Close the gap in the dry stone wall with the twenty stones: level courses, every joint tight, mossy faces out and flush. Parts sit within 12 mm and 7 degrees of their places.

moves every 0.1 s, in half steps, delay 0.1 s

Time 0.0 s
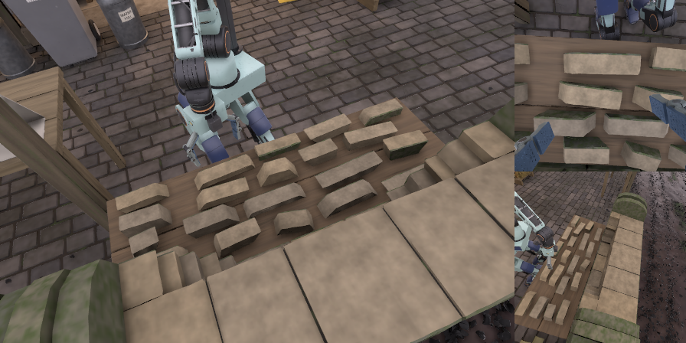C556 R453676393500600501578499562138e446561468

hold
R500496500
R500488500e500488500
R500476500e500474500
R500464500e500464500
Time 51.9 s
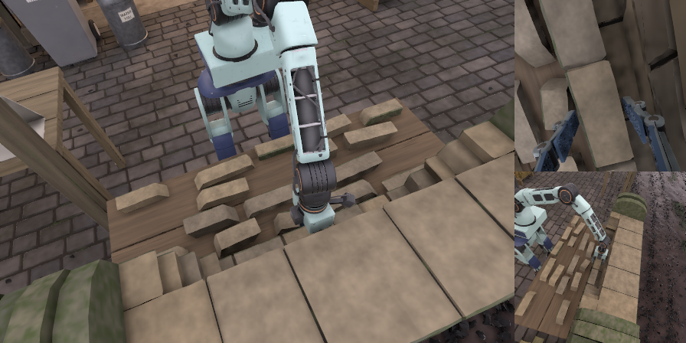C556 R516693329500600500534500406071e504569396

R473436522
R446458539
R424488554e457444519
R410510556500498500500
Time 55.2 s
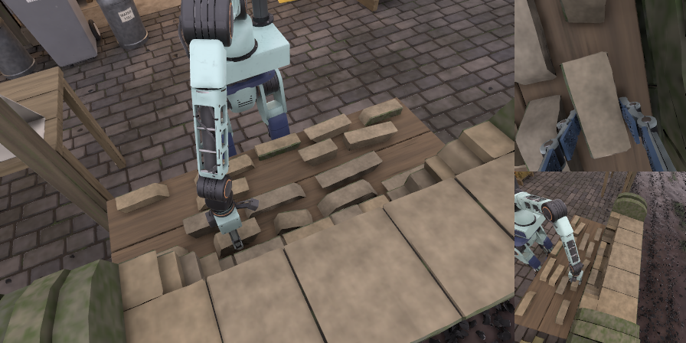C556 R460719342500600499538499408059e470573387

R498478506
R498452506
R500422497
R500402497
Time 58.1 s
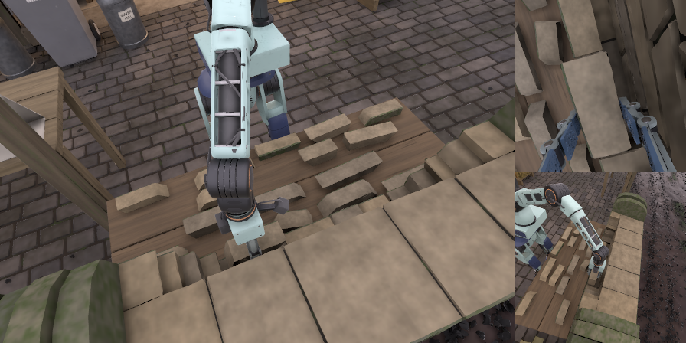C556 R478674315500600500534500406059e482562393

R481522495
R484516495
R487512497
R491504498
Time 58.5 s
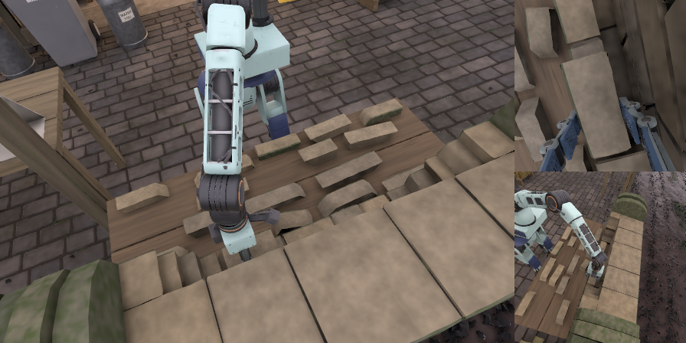C556 R473681314500600500534500406059e480567390

R494504501500500500512
R497504500
hold
hold
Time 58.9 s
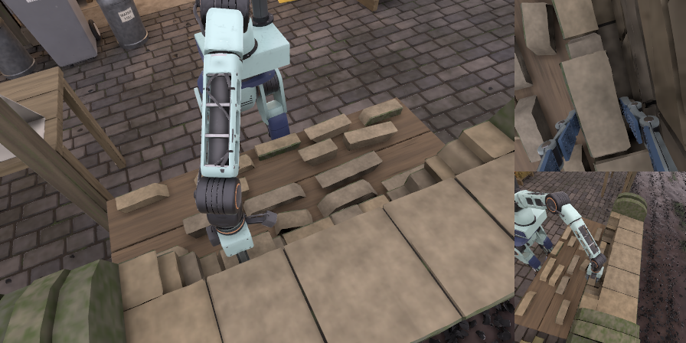C556 R472682313500600500534500406068e479568389

hold
hold
hold
R500478500
R499454502
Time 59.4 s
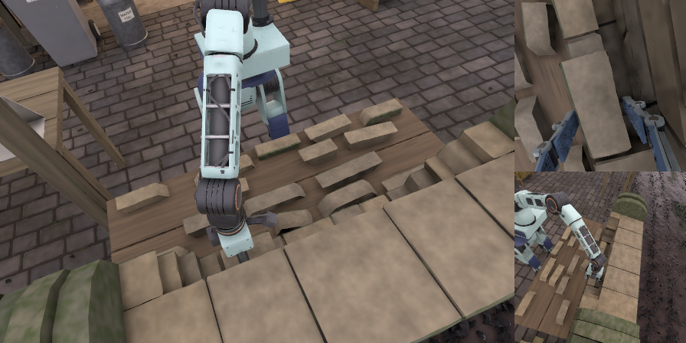C556 R472682313500600500534500406071e479569389

R491436508
R478436518
R451458535
R429484551500500500506
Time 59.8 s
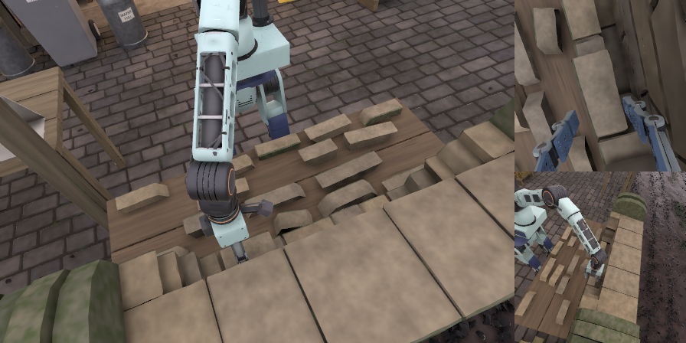C556 R470670315500600500534500406071e478561393

R416504554
R412516550e450478514
R412532537
R410544523
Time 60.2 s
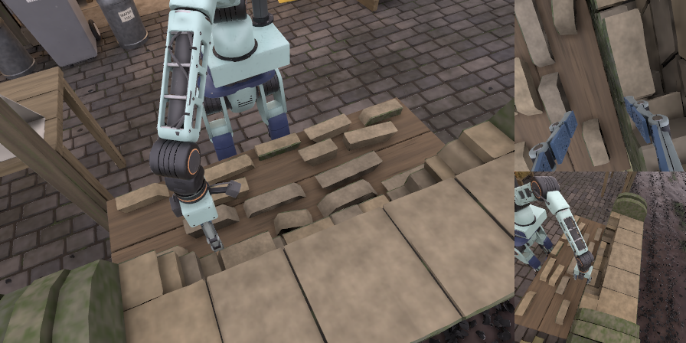C556 R453670326500600499534499406077e470552398

R416556510502498501500
R420562498
R421568493
R422568489
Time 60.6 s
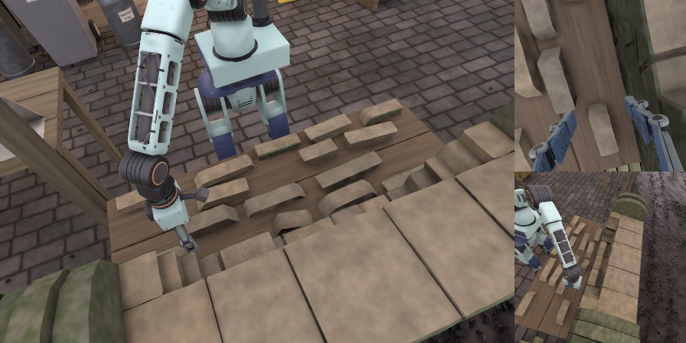C556 R434681329500600500535500406077e459559394

R425568489
R423568487499498502500
R425568489
R432562489
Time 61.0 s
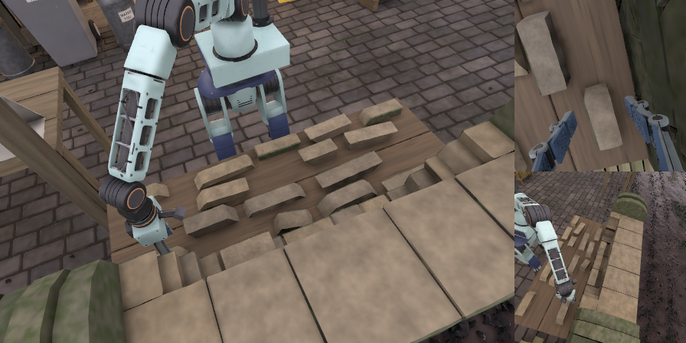C556 R418696326500600501536501407077e448574389

R445550492
R462534493
R480518497
hold
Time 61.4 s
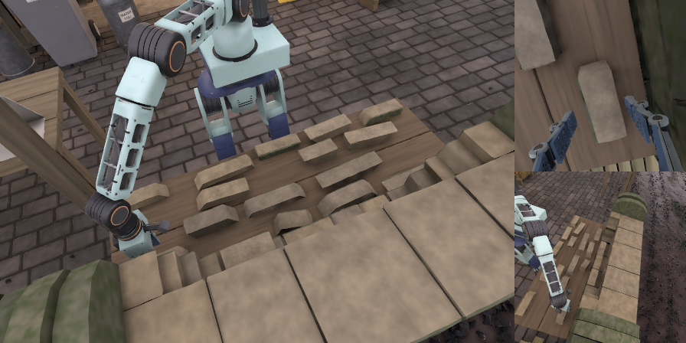C556 R406707324500600501536501407077e440588388

hold
hold
hold
hold
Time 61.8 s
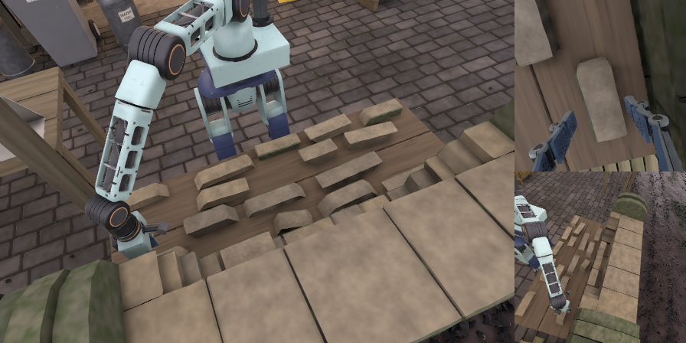C556 R405708324500600500536500407077e440589388

hold
R501498498
hold
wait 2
R494516501
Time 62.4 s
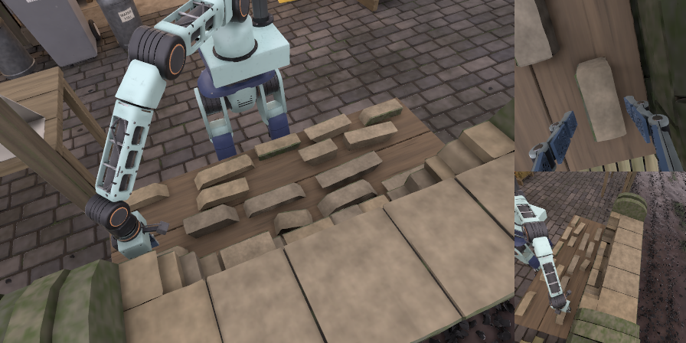C556 R405708324500600500536500407077e440588388

R490530500
R493540499
R498538499498500499500
R500536500
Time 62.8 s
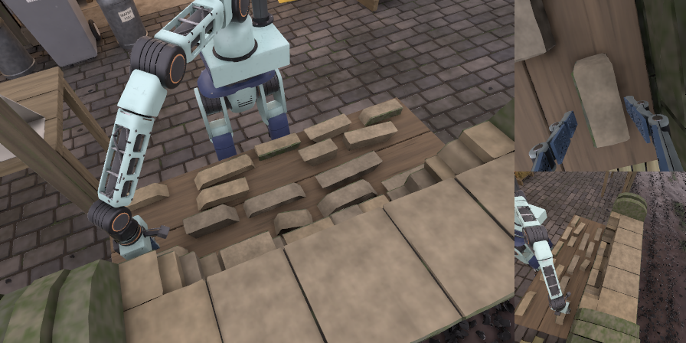C556 R404714324500600500536500407077e439594387

R500528500
R500516500
hold
R500500500
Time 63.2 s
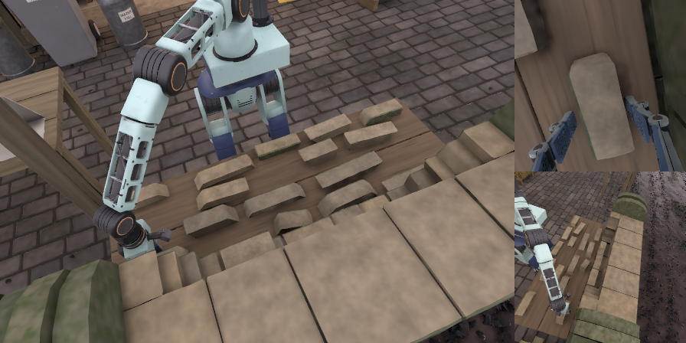C556 R404719324500600500536500407077e438598387

R501500498500500500467
hold
hold
hold
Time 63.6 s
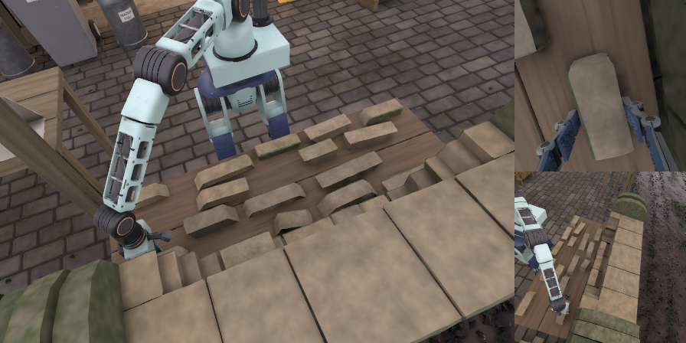C556 R404719323500600499536499407061e438599387

hold
hold
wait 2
R498476506
R498450506
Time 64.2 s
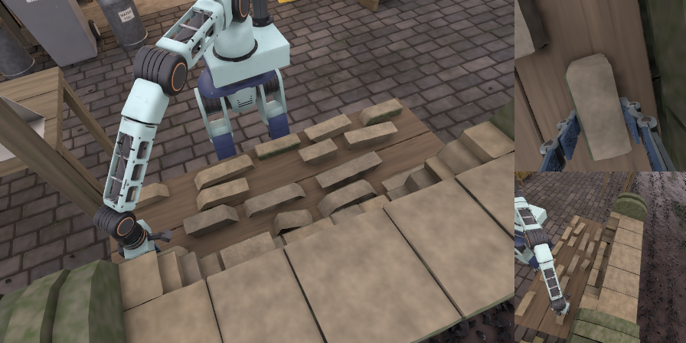C556 R404719323500600500536500407059e438599387

R497416498
R501392496
R514392501
R533404506
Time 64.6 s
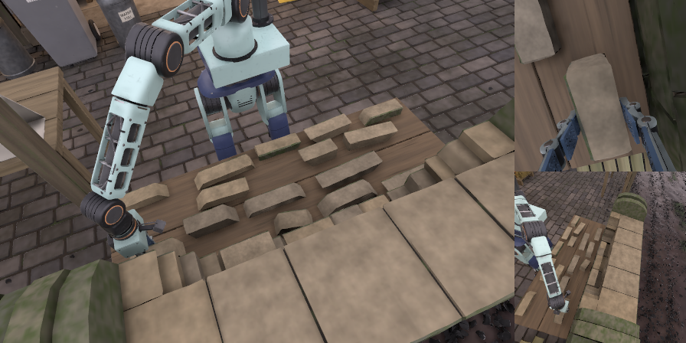C556 R404703324500600500536500407059e439587388

R561426513
R585444519
R598454524
R600456526
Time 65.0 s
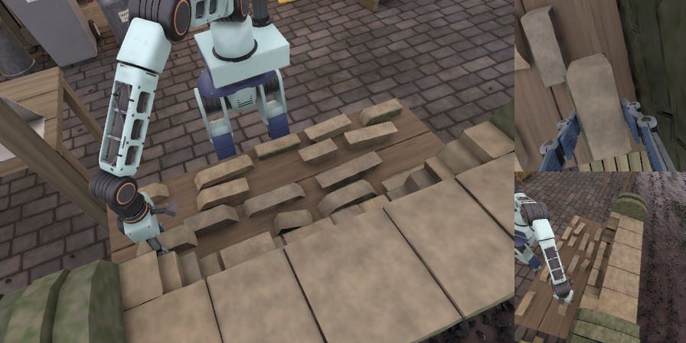C556 R419690327500600499536499407059e448569391

R601458527
R598460527
R600458528
R603458528501502498500
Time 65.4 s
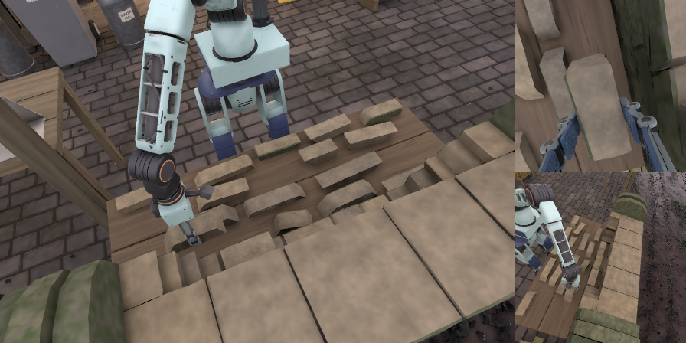C556 R440682333500600499536500407059e461556396

R600458528
R598460527
R598458527
R603458528
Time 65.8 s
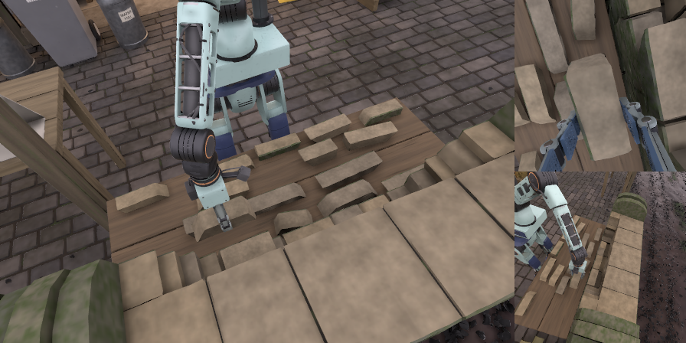C556 R462675339500600500535500406059e473547402

R600460526
R598464522
R597466513
R597468506
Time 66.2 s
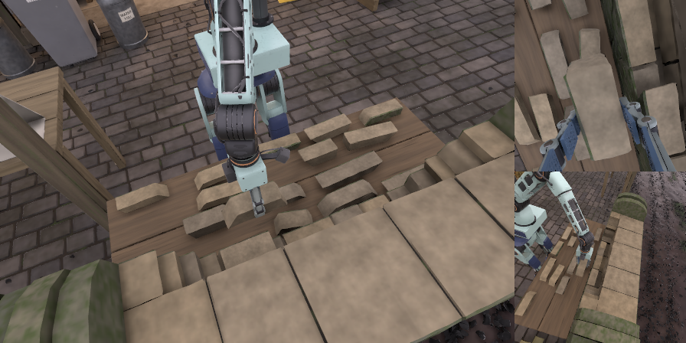C556 R483668344500600500535500406059e485541410

R596472495
R592476487500502500500
R587480480
R582484473
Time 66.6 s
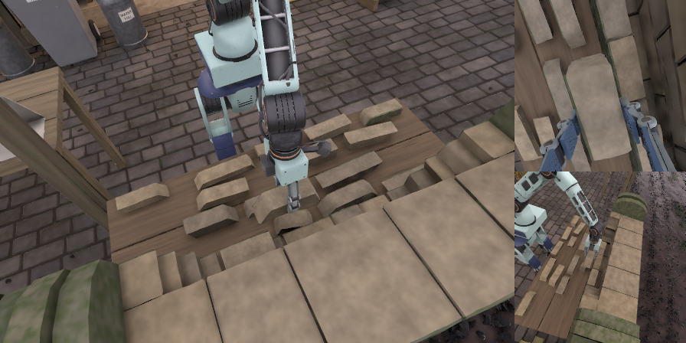C556 R504664343499600501534501406059e494541413

R579486468
R574488464
R560490466
R544492474
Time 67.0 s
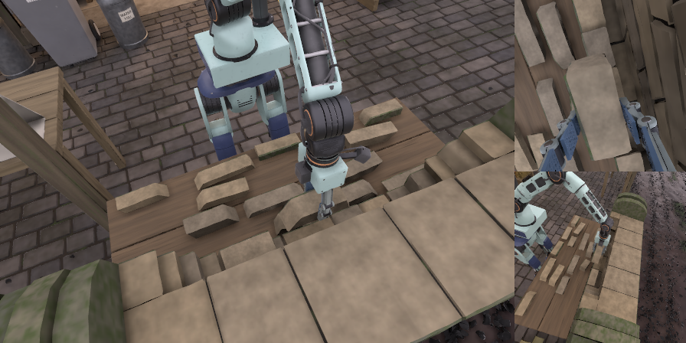C556 R521663336499600501534501406059e502548410

R521492486
hold
R499490502500500497500
hold
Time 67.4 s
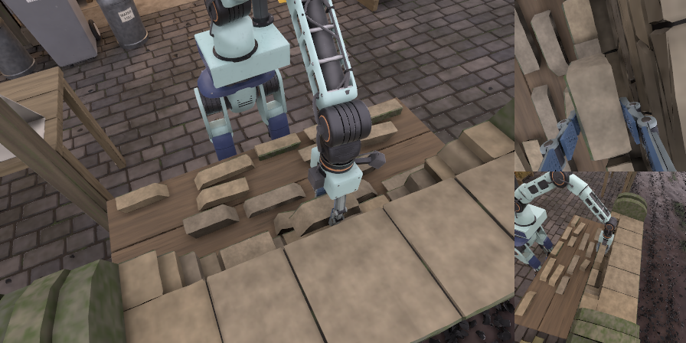C556 R525663333500600500534500406059e505552408

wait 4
R499490502
hold
hold
hold
R487502497
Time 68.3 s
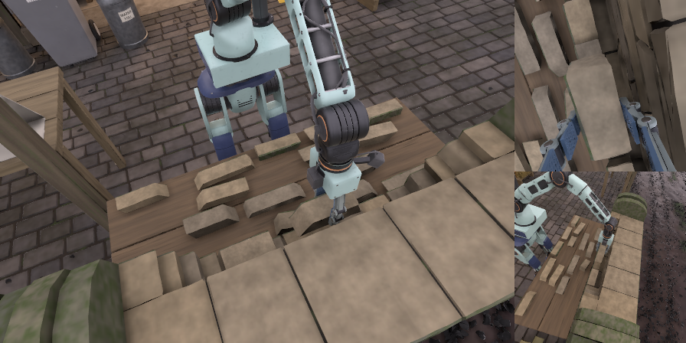C556 R525663333500600500534500406059e504551408

R475514493
R463524489
R462528487
R460530489
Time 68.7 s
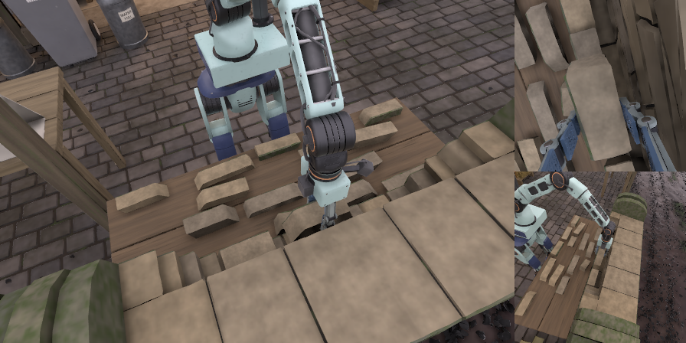C556 R519668331500600501534500406059e503553405

R459530488
R463526489
R467520489
R475514490
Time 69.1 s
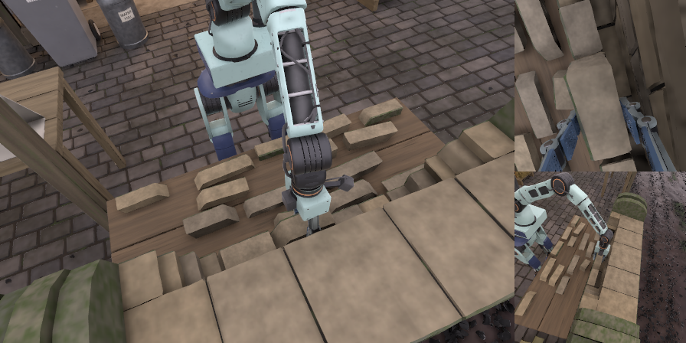C556 R511676328501600501534500406059e499557401

R476514491
R479512494
R482508496
R488502498
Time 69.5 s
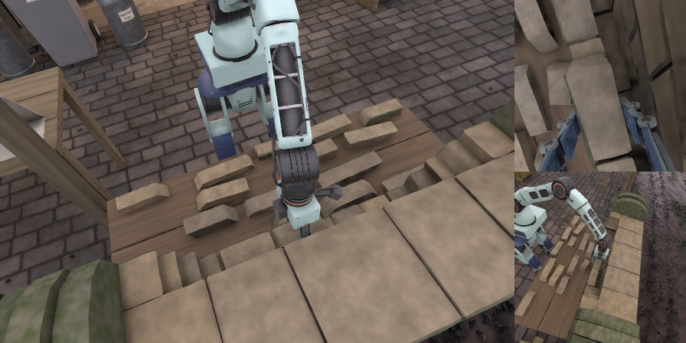C556 R506681326500600500534500406059e497560398

R493504499499500502512
R497500500
hold
hold
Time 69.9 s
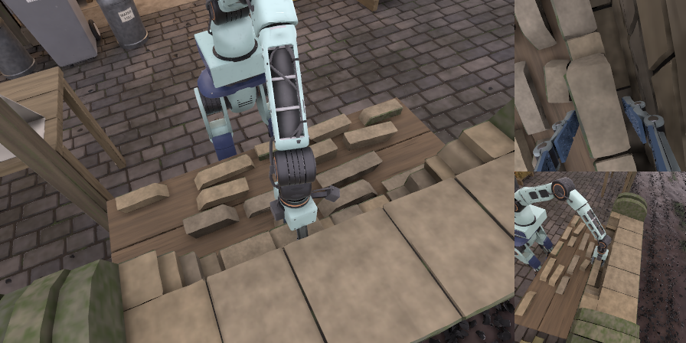C556 R505681326500600500534500406071e497561397

hold
hold
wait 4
R500502500
hold
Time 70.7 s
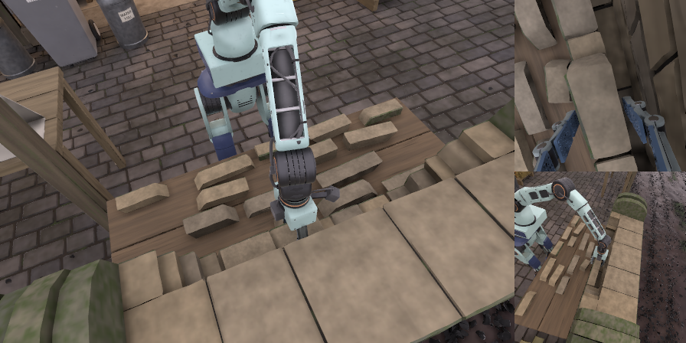C556 R505682326500600500534500406071e497561397

hold
hold
R500476500
R499452502
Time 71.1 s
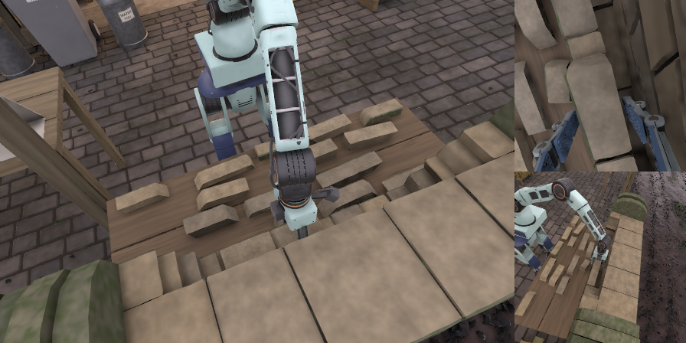C556 R505682326500600500534500406071e497562397

R491434508e482458519
R475436519e477450525
R449456536
R428486555501500498506
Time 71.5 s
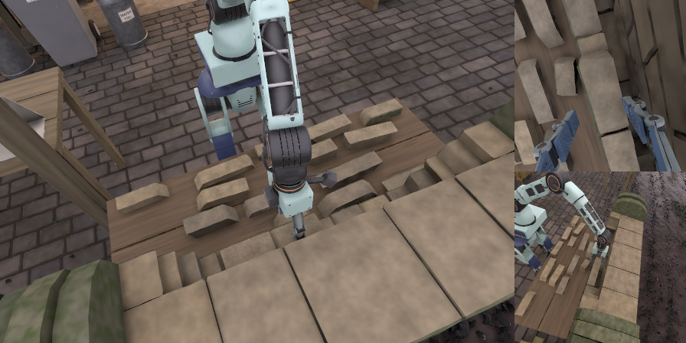C556 R501669329500600499534500406071e494553402

R417506559
R415518555502500501500
R415530552
R417542546
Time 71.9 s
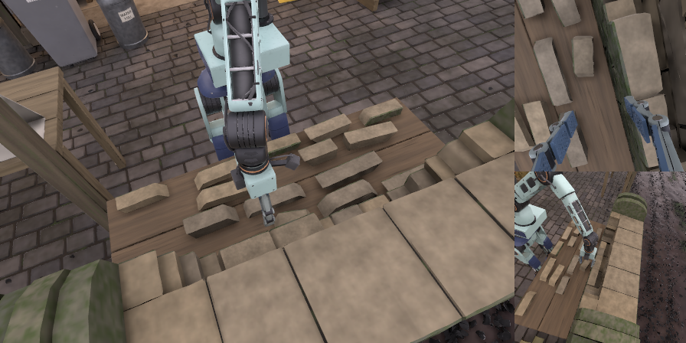C556 R484670341500600500534500406077e486543407

R419552538
R421562532
R424568529
R424568529
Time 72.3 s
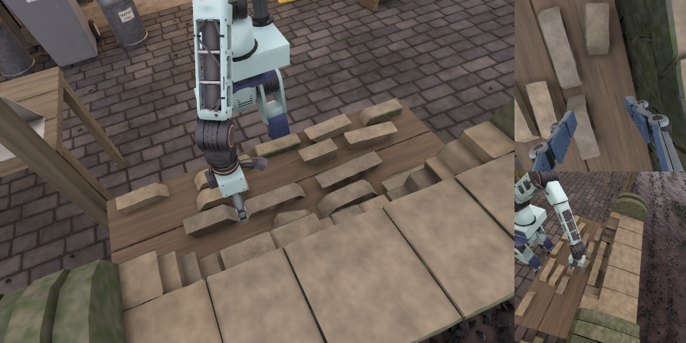C556 R466682349500600500534500406077e477544405

R425568527
R425570527
R428566527
R432560525
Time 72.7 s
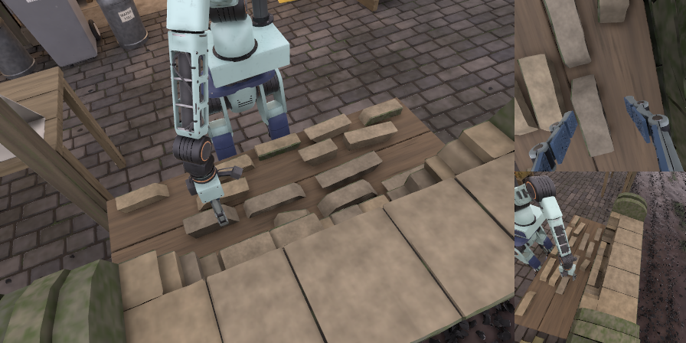C556 R450697355500600501534501406077e466552398

R445550520
R462536513
R481518508
hold
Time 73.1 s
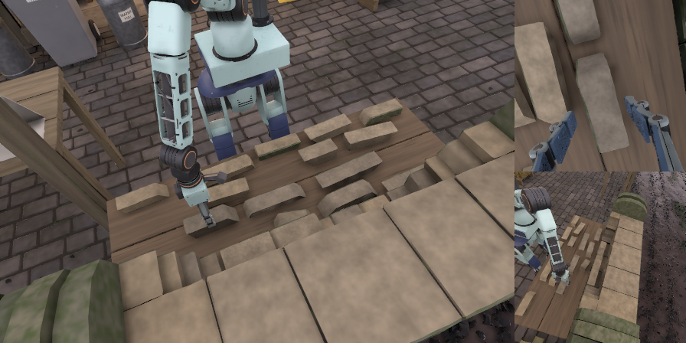C556 R439707359500600501534501406077e456559395

R500498500
hold
hold
hold
R498516499
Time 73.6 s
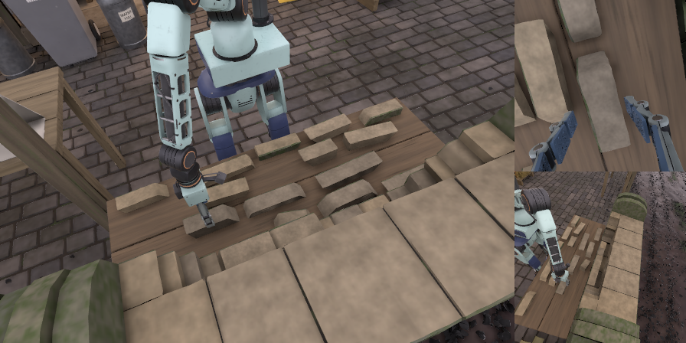C556 R439707359500600500534500406077e455559395

R497532500
R499540502
R500540500
R500536500
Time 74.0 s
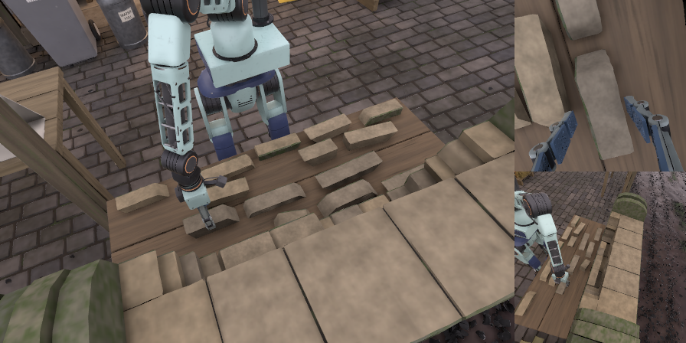C556 R439713359500600501534501406077e454563393

R500528500
R500514500
hold
hold
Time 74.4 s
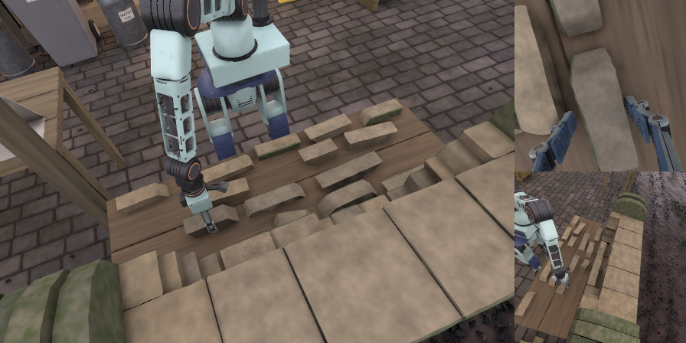C556 R439719359500600501534501406077e453568390

R500500500498500499467
hold
R500500500500500500500
hold
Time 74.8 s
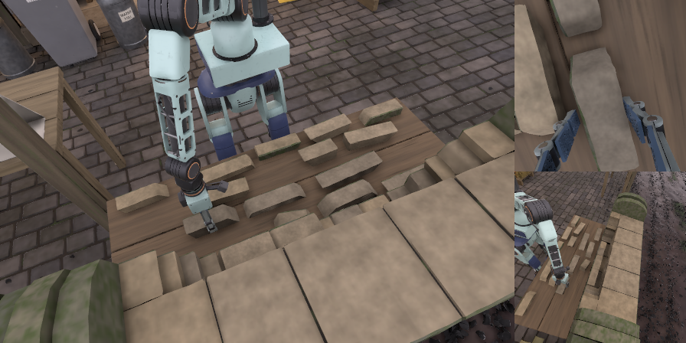C556 R439719359500600499534499406064e452568391

hold
hold
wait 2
R498476506
R498448506
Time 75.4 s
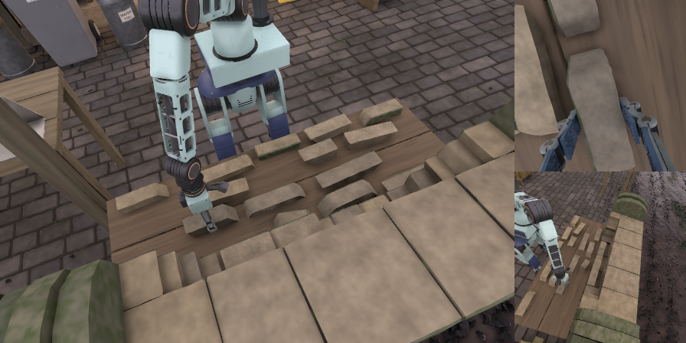C556 R439719358500600499534499406059e453568391

R498418496
R501398498
R514396498
R534406499
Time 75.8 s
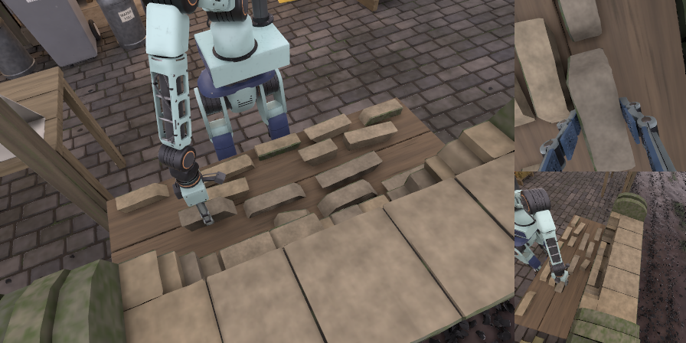C556 R439705359500600500534500406059e455557396

R564428500
R588444498
R604454498
R602456497
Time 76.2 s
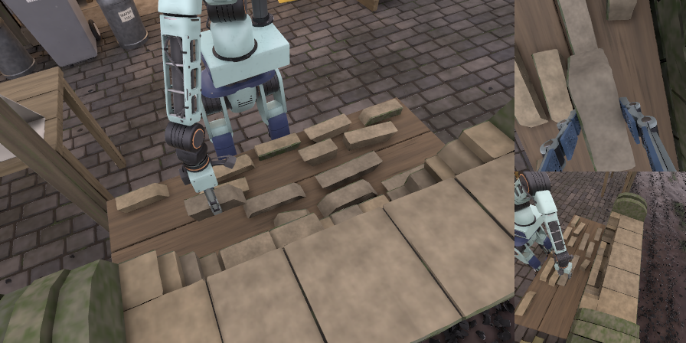C556 R451690359500600500534500406059e466545404

R602458494
R600458493
R601458491e548486523
R603458490
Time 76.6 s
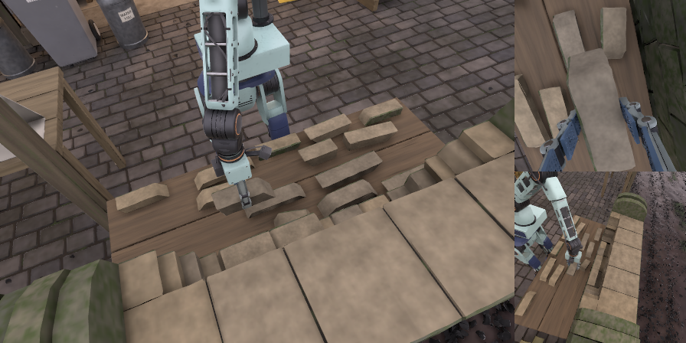C556 R473682358500600500534500406059e481541409

R601458488
R602458487
R598458483
R600460480
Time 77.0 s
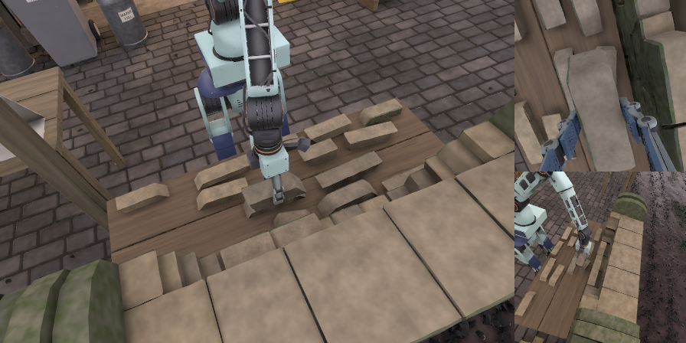C556 R495674355500600500534500406059e492539414

R599462479
R598462476
R595462473
R593466469
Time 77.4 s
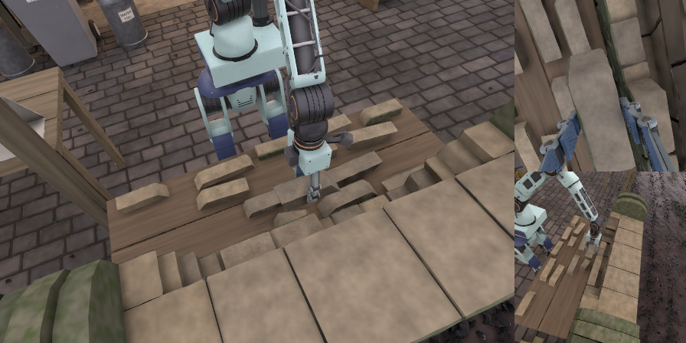C556 R517667351499600500534501406059e502541416

R590474464500502497500
R580482464
R563488466498500499500
R547490473
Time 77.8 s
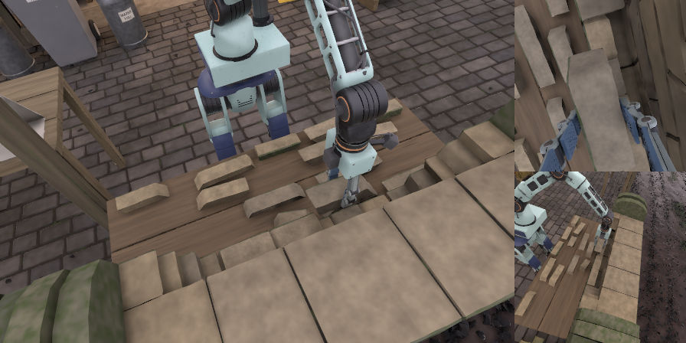C556 R537663343500600501533501406059e510548414

R522490485
R507490495
hold
hold
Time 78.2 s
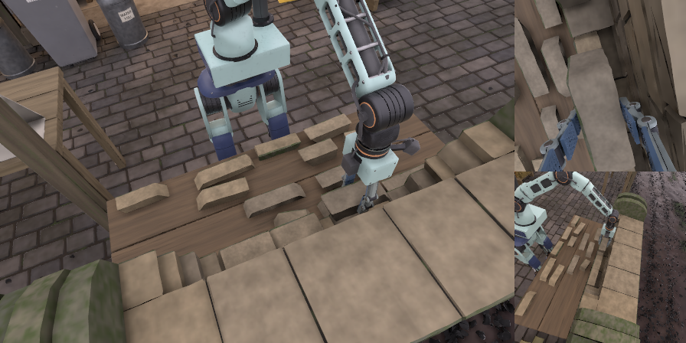C556 R543663339500600500533500406059e513553411

hold
hold
R499490502
hold
R499490502
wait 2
R497508500
R496528499
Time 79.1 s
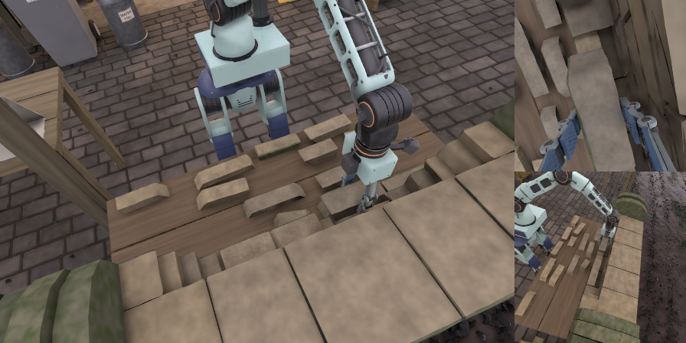C556 R543663340500600500533500406059e513553412

R494546501
R494548498
R496542499
R496532499
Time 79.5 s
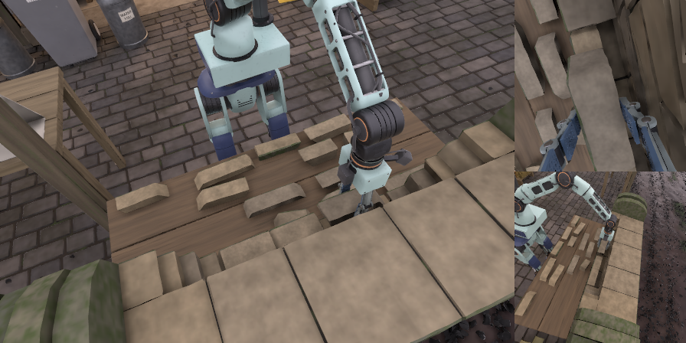C556 R542673339500600500533500406059e514557409

R496524499
R494518501
R497508500
R500506503500500500512
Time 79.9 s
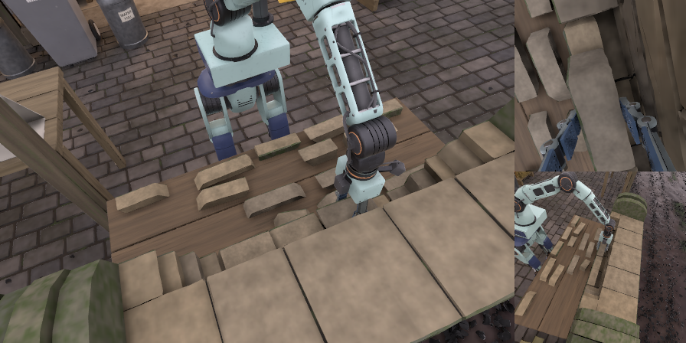C556 R541681339500600500533500406059e514561406

hold
R499500502
hold
hold
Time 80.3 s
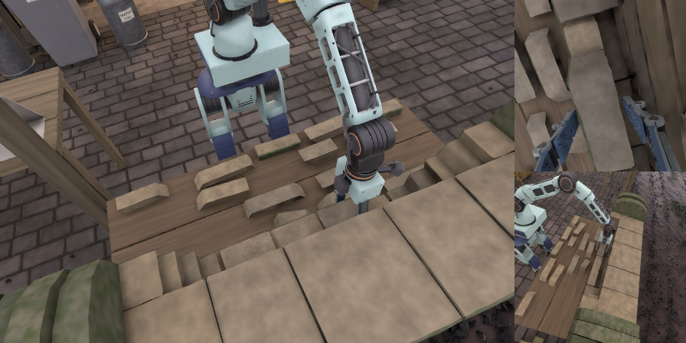C556 R541681339500600500533500406071e515562406

hold
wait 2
R502502501
hold
R500502500
